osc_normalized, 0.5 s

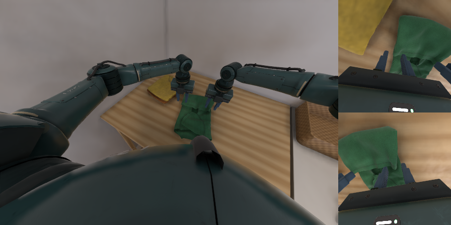R 535 -101 820, 0 8 -100, -9 -99 -8, 37. L 551 56 816, -1 -8 -100, -8 -99 8, 35. Base. Head 14 53. Camera 101 19 1276, 59 15 -79, 25 -97 0

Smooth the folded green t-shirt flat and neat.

[0.010, 0.016, -0.165, 0.008, 0.008, 0.000, 0.33, 0.008, -0.014, -0.158, -0.020, -0.005, -0.013, 0.37, 0.000, 0.000, 0.000, 0.000, 0.000]
